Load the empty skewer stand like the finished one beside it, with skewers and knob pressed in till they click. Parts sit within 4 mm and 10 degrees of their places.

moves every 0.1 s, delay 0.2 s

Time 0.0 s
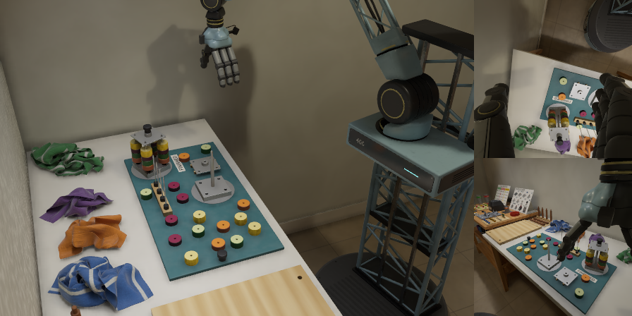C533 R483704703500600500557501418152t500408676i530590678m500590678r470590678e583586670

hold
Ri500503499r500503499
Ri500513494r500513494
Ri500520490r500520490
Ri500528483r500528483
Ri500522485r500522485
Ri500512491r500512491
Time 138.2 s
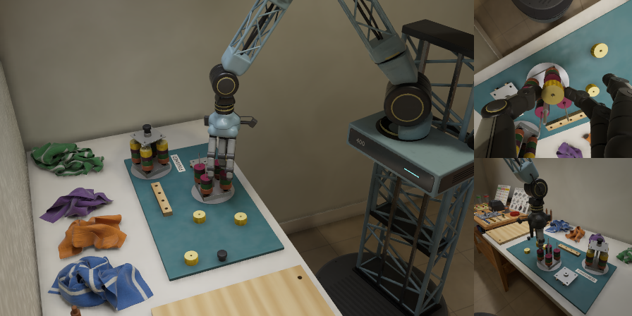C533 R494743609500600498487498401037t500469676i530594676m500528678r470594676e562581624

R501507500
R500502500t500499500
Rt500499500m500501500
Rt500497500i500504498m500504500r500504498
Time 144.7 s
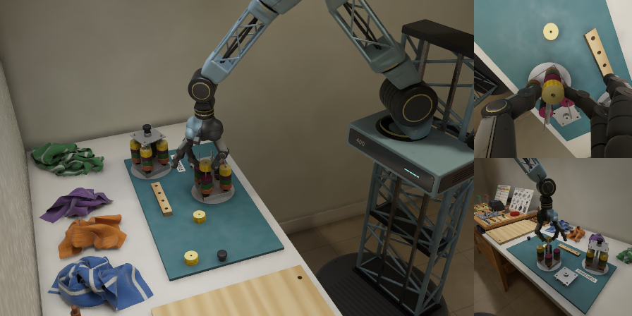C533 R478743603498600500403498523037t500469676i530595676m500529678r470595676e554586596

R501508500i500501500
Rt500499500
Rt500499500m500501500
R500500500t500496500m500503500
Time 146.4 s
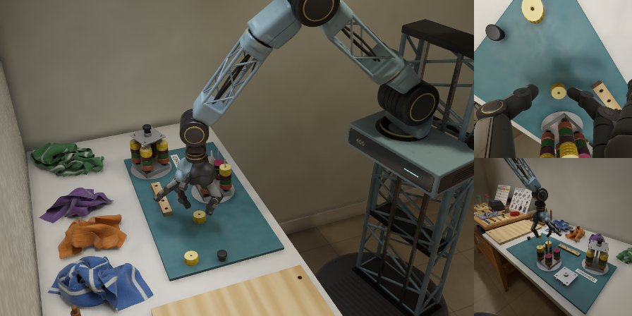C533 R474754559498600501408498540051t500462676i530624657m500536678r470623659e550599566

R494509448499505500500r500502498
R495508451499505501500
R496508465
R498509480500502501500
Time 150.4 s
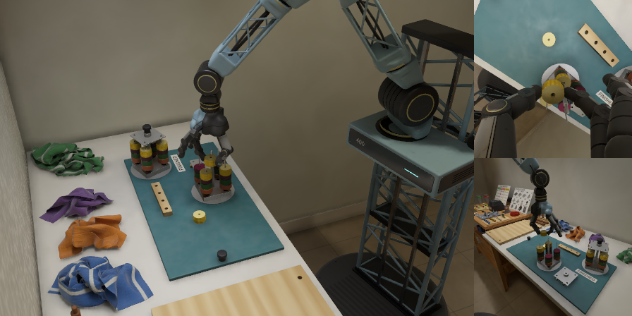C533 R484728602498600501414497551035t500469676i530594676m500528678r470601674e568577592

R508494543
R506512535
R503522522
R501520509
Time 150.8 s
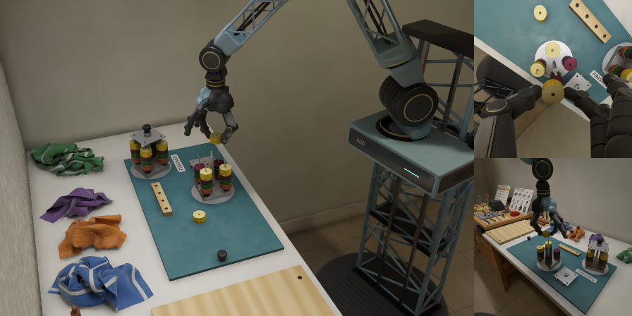C533 R488723621498600501415498552035t500469676i530594676m500528678r470601674e569575600

R501512501
hold
R500501500
hold
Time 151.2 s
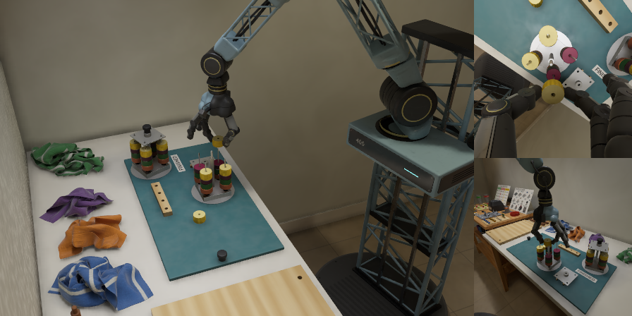C533 R488730625499600501415498552035t500469676i530594676m500528678r470601674e565578601

hold
R500504501
R499510502
R499516501
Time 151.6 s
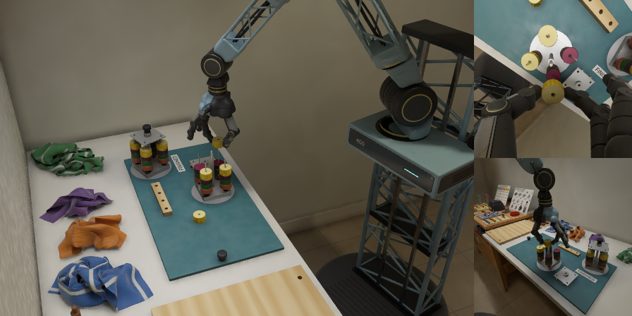C533 R488731625499600501415498552035t500469676i530594676m500528678r470601674e565578601

R499518500
R500524500
R500530500t500505499m500493499r500499500
R500529500t500502499m500497499
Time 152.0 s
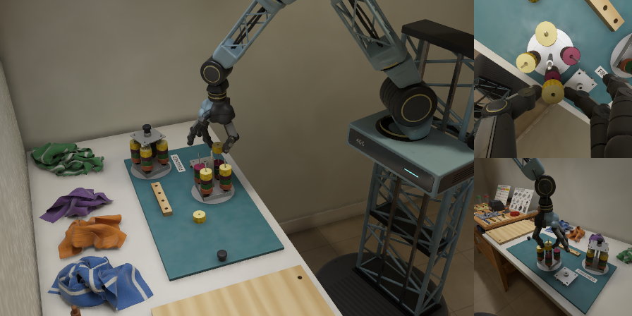C533 R488739626499600501415498552035t500469676i530594676m500528678r470601674e559582601

R500520500t500499500m500500499r500501500
R501510500m500501500r500501500
Rt500499500
Rt500499500m500501500
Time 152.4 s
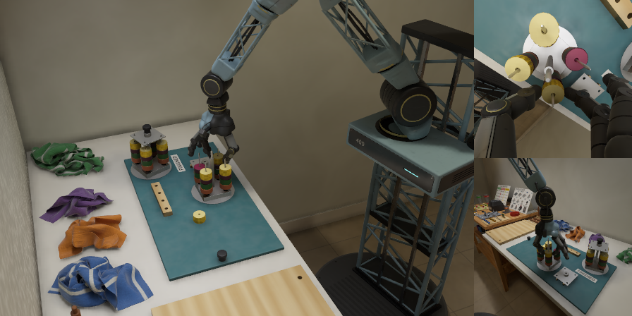C533 R488748626499600501415498552038t500468676i530594676m500529678r470601674e554586602

Rt500497500m500502500
Rt500495500i500507497m500505500r500506497
R500493500500501500500i500516491r500513492
R500482500500502500500i500517491r500512492
R499467497500504500500i500516490r500515488
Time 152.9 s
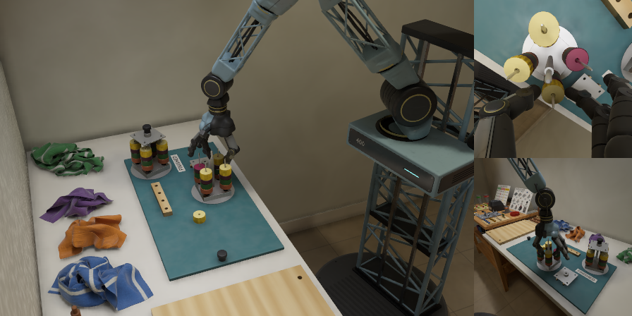C533 R488748626499600501415498553046t500464676i530601673m500533678r470607671e554586602

R498456494500506500500i500513491r500513490
R495460482500507500500i500512491r500512490
R490475467500507500500i500509493r500508493
R486493454500508500500
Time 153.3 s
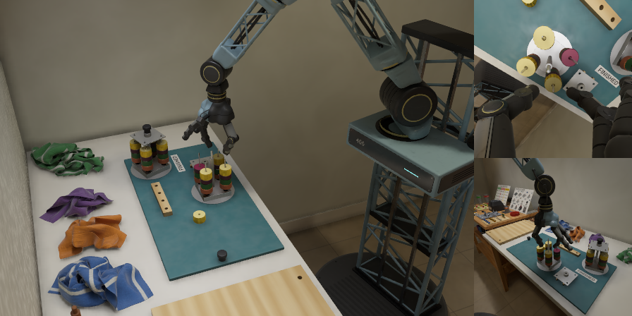C533 R487732622498600501419498559048t500463676i530620661m500535678r470619662e564579598

R485505450501508499500r500505496
R486511449500507499500r500503497
R485513449500507500500r500505496
R485514450500507501500t500498500m500502500r500505496
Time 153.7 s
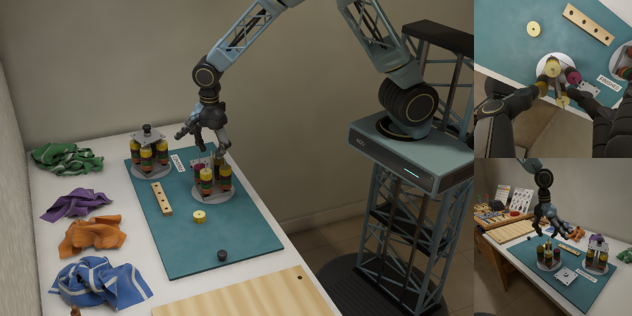C533 R481732602499600502427498568048t500463676i530624657m500535678r470620661e563581587

R486515450500507501500
R488524456500507500500
R490535466500508500500
R493544479499508500500
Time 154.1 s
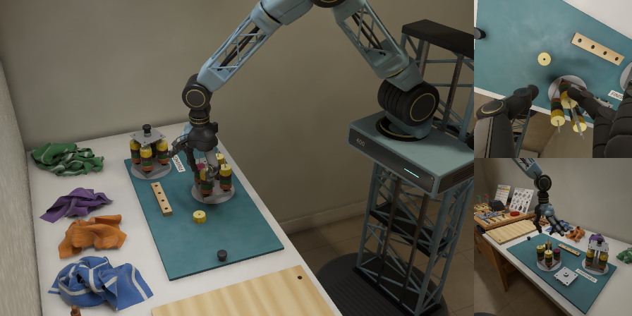C533 R475739582499600502434498575051t500462676i530624657m500536678r470624657e558589574

R498546491499507501500
R500539498499505501500
R500528500
R499516501500501501500
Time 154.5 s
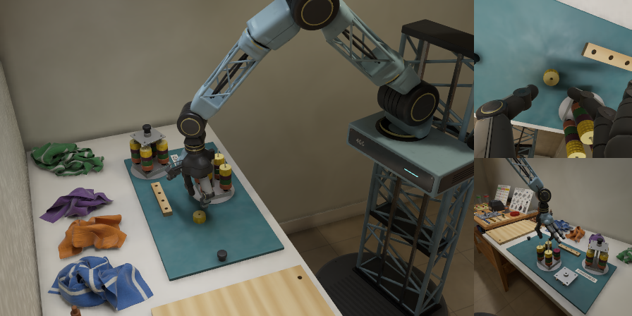C533 R474757576500600502442498582052t500461676i530624657m500536678r470625657e548600568

hold
hold
R501499500
hold
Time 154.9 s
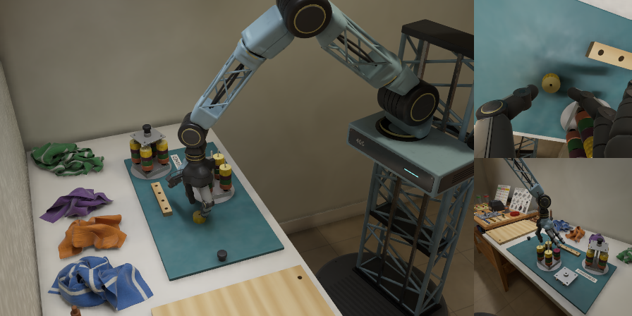C533 R474761576499600502443498582052t500461676i530624657m500536678r470625657e546602568

R500501500
R500507499
R501514499
R501519499
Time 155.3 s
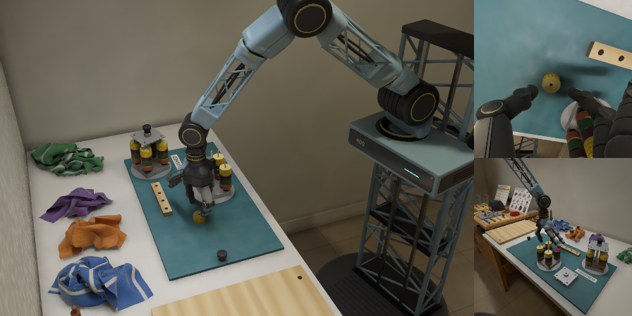C533 R474762576499600502443498582052t500461676i530624657m500536678r470625657e546602568

R501520499t500502500m500498500
R500516500t500506500m500494500
R500510500t500509500m500491500
R501504500t500507500m500494500
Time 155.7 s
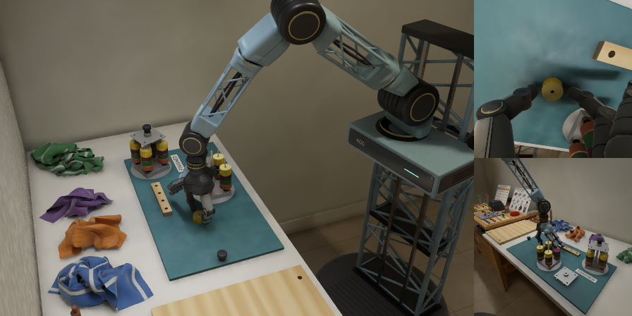C533 R474770575499600502443498582048t500463676i530624657m500535678r470625657e542607568

Rt500503499i500499501m500495499r500498502
Rt500506499i500495504m500491498r500493506
Ri500491508
R500498500t500506499r500492506
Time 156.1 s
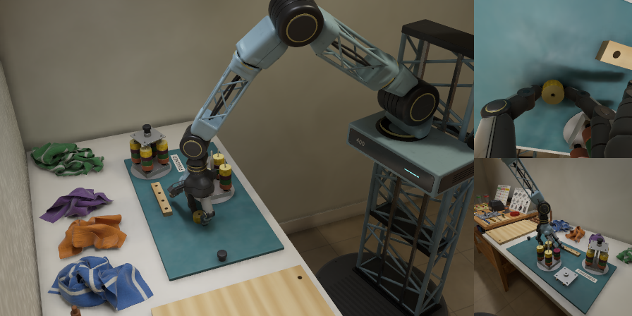C533 R474771575499600502443498582037t500468676i530623659m500529678r470623659e541608568

R500490500t500506499i500492506m500492498r500492506
R500479500i500492506r500492506
R500463500i500492505m500491498r500492505
R500452501i500492505r500492505
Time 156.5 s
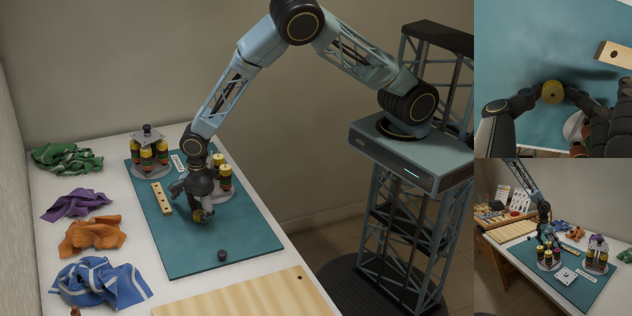C533 R474767575499600502443498582036t500469676i530613667m500528678r470613666e543605568

R500446502500501500500r500492505
R500448504500503500500i500494504r500492505
R499456510500509499500i500494503r500492504
R499466518500515499500
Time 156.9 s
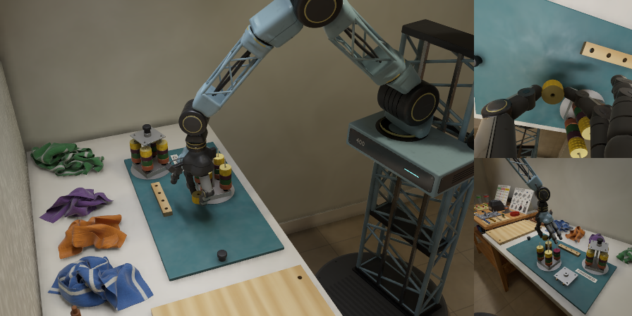C533 R474746576498600502444498583036t500469676i530605672m500528678r470603672e555593570

R499476526500518499500
R499482531500518500500i500497501r500496502
R498488535500518500500i500496502
R498491536501519499500
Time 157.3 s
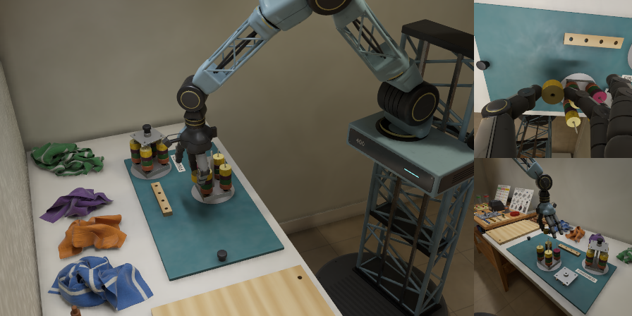C533 R474734586499600501466498594036t500469676i530599674m500528678r470597675e559588572

R499491536501519499500
R499491536500518500500
R499491537500518500500
R498492536501518500500
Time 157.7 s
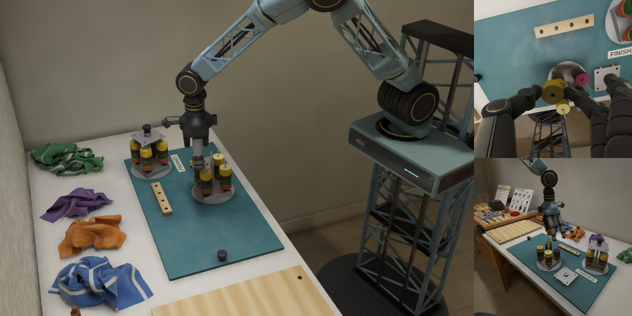C533 R473730601500600502492498600036t500469676i530596676m500528678r470595677e558587576

R498495534501517500500
R499498530500515500500
R499504521500511500500
R499508511501507500500
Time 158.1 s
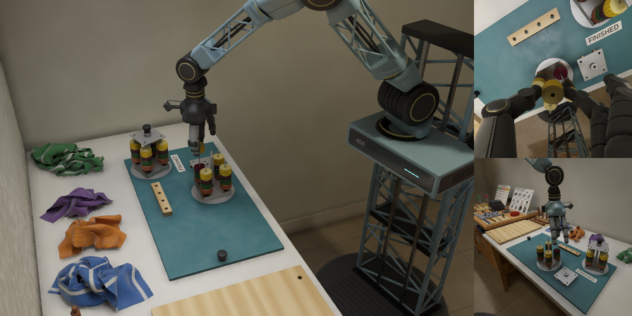C533 R472728615501600502517498599036t500469676i530596676m500528678r470595677e556588579

R500506504
hold
hold
hold
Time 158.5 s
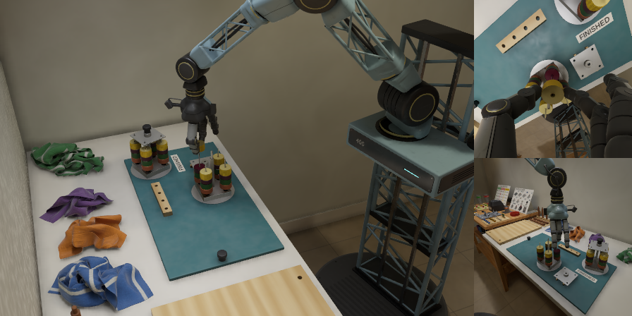C533 R472730619501600502523498597036t500469676i530596676m500528678r470595677e554590579

hold
R500501500
R500506500
R499512499
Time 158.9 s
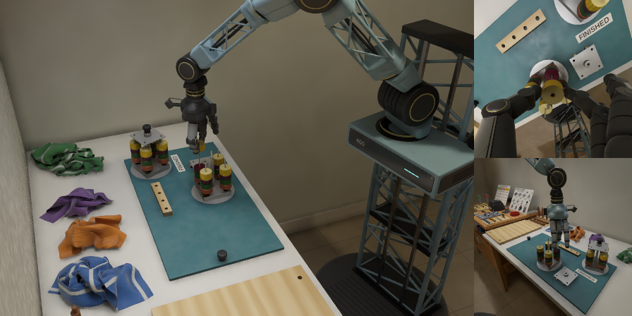C533 R472730619501600503523497597036t500469676i530596676m500528678r470595677e554590579

R500516499
R500519500
R500526500
R500531500t500505499i500499500m500494498
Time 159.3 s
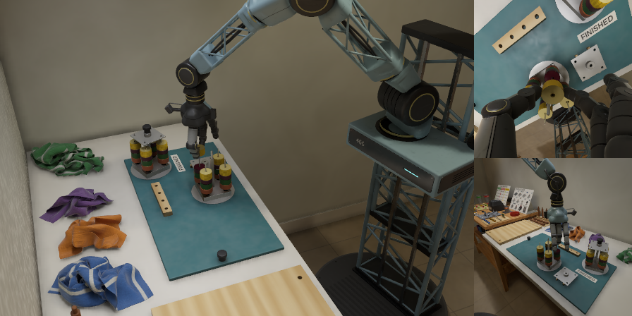C533 R472737618501600503523497597036t500469676i530596676m500528678r470595677e551593579

R500528500t500501500m500498500
R501518500t500499500i500501500m500501500
R501508500i500501500
Rt500499500
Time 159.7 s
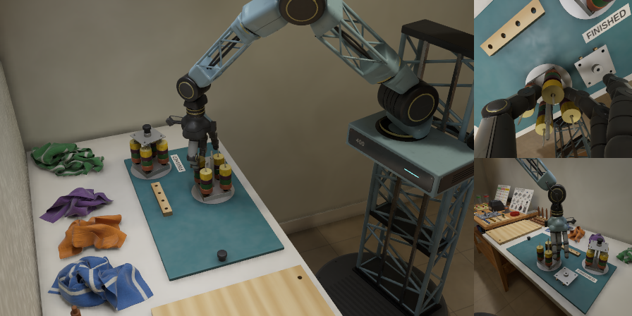C533 R472748618501600503523497597037t500468676i530595676m500529678r470595677e545598579

R500500500t500498500m500501500
Rt500496500m500503500
Rt500494500i500509495m500506500r500510495
R500493500499503500500t500496500i500516491m500505500r500517491
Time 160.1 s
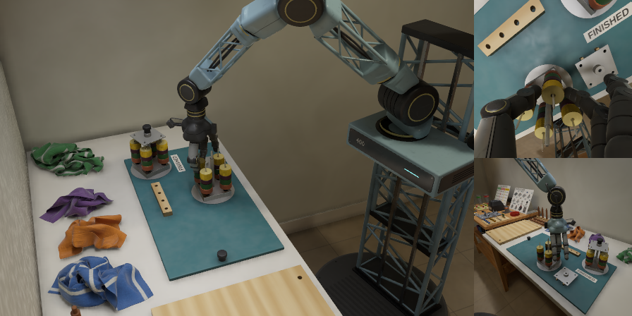C533 R472748618501600503523497597041t500467676i530596676m500530678r470595677e545598579

R500485500499506500500i500520487r500521487
R500475500500510500500i500518487r500519487
R500469500500514500500i500513490
R500469506500517500500i500509493r500508493
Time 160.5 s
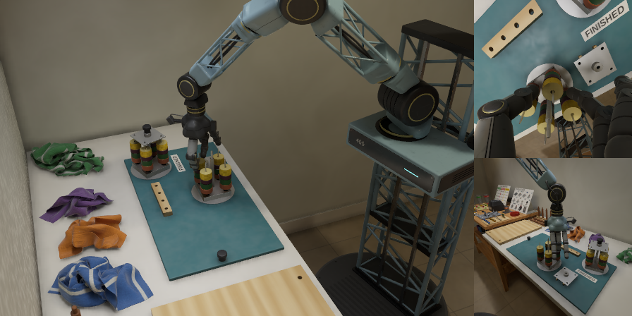C533 R472743619501600502531498595049t500463676i530615664m500535678r470615665e548596579

R501475515500517500500r500504496
R501493522500517500500r500503497
R502511526500518500500
R502523528500518500500
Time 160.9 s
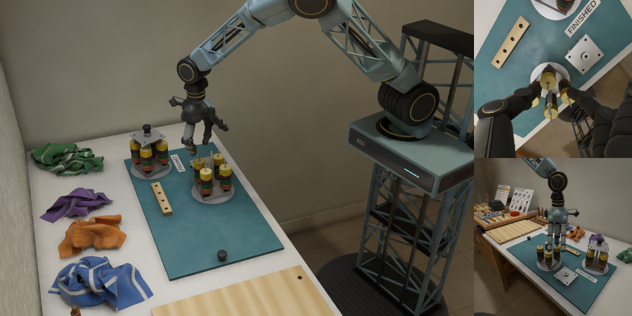C533 R472733624501600501553499585049t500463676i530625657m500535678r470620661e551593578

R502526526500517500500r500505496
R503527525500517500500t500496500m500504500
R503527525501517500500t500492500m500507500
R502526526501517500500t500489500m500510500r500501499
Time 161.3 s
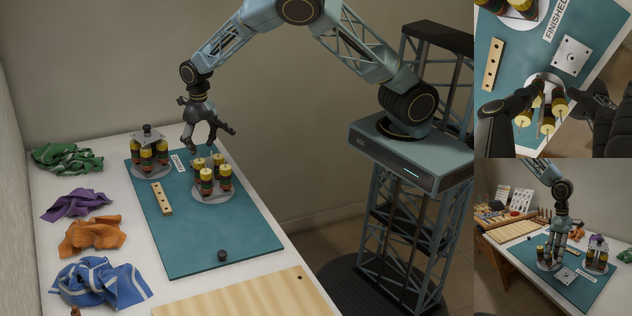C533 R473743635501600501573499568050t500462676i530624657m500536678r470624658e543600581

R502526525500517500500t500488500m500511500
R502525524500517500500t500488500m500512500
R502523522500515501500t500488500m500512500
R501519515501511501500t500488500m500512500
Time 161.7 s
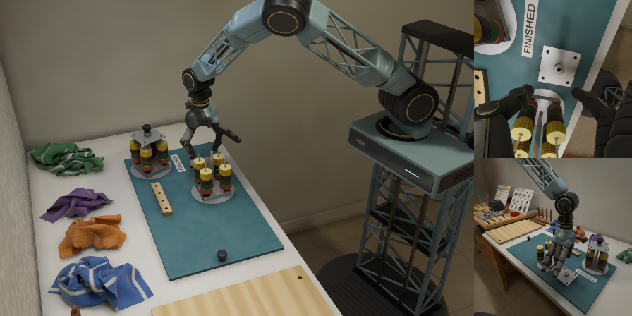C533 R474755645502600500588498547075t500450676i530624657m500548678r470625657e535609585

R501515508500506500500t500488500m500511500
R501509503500502500500
hold
hold
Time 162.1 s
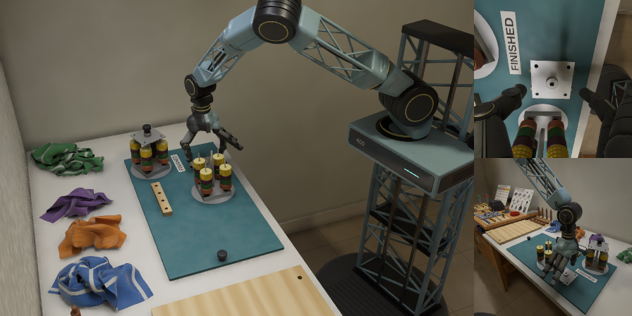C533 R474761650502600500593498537101t500437676i530624657m500561679r470625657e531614588

hold
R499507500
R498514500
R498519500
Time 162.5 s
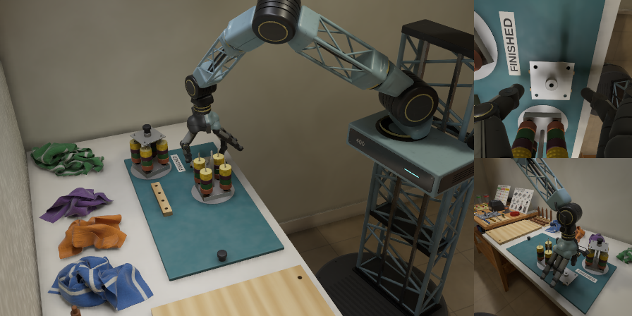C533 R474762650501600500593498538104t500435676i530624657m500562679r470625657e530614588

R499520500
R500516500
R500511500
R500505500
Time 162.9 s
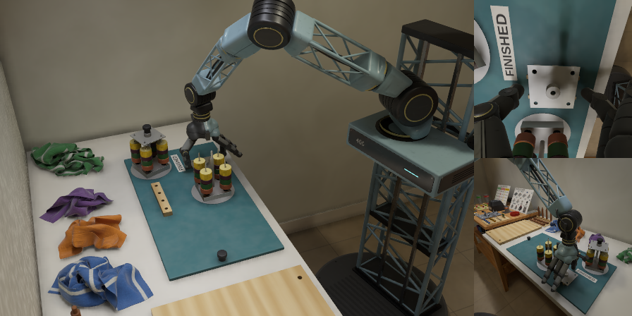C533 R473770650502600500593498538104t500435676i530624657m500562679r470625657e527619589

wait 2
Rt500503500m500499500
Rt500506500m500496500
Rt500510500m500492500
Rt500511500m500490500
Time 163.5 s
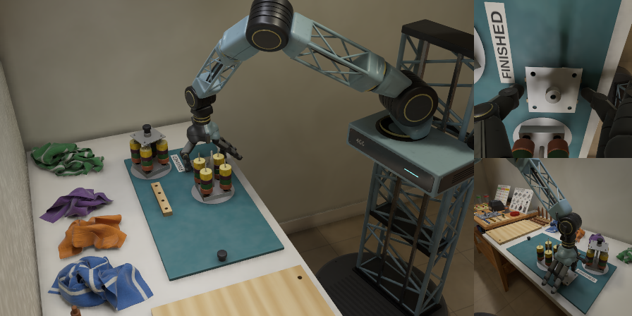C533 R473771650501600500593498538103t500436676i530624657m500562679r470625657e527620590

Rm500490500
Rt500495500m500500499
Rt500501500i500498501m500489499r500497502
Rt500510499i500495504m500477497r500494505
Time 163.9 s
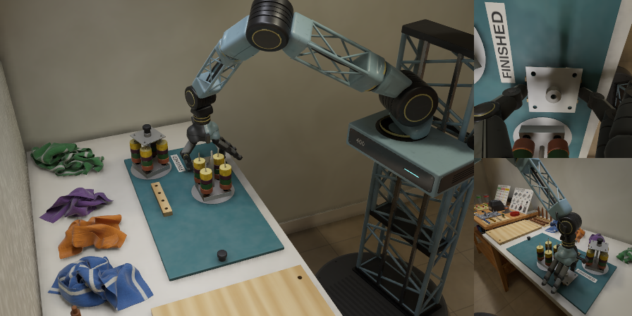C533 R473771650501600500593499538089t500443676i530624657m500555679r470625657e527619590

Rt500519499i500493506m500470496r500493506
Ri500492506m500473496r500492506
Rt500524498i500492506m500469495r500492506
Ri500492506r500492506
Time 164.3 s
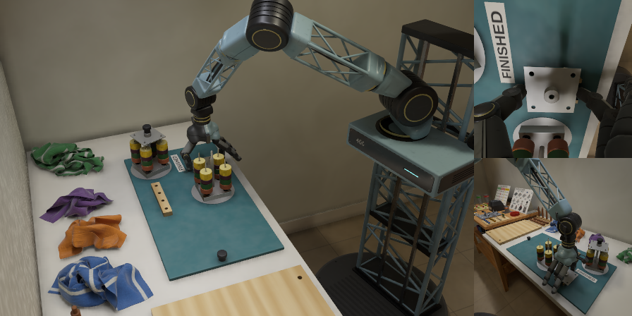C533 R473771650501600500593499538086t500442676i530619662m500551678r470619662e527620590

Ri500492505r500492505
R500498500i500492505r500492505
R500491500t500522498i500492505r500492505
R500481500i500492505r500492505
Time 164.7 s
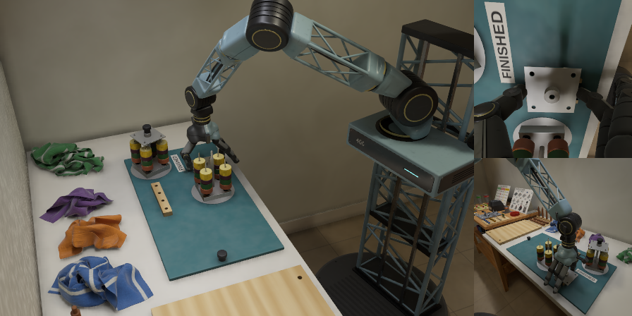C533 R473771650501600500593499538086t500443676i530609669m500551678r470608669e527619590

R500467500i500493504r500492504
R500456500
R501450498
R502450493i500498501r500497501
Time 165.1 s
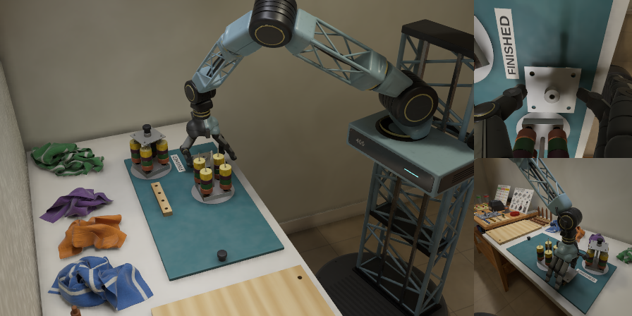C533 R473761650501600500593499538086t500443676i530600674m500552678r470599675e532612588

R504453483
R506458473
R509467463
R510473458
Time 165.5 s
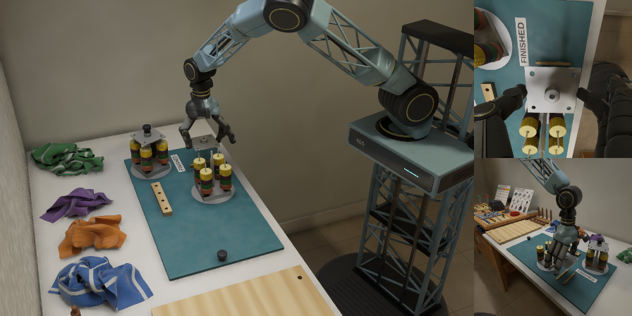C533 R475741645501600500593499538086t500443676i530598675m500552678r470595676e543600581

R510476456
R511477456500499499500
R511484457
R509492461
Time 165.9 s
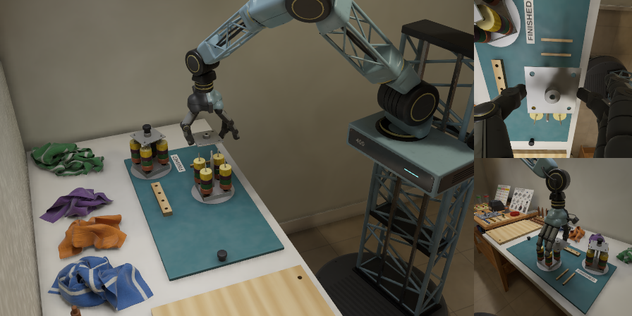C533 R479730628501600501593499538086t500443676i530598676m500552678r470595676e555592571

R506503474
R503511489500500500500
R500509498
hold
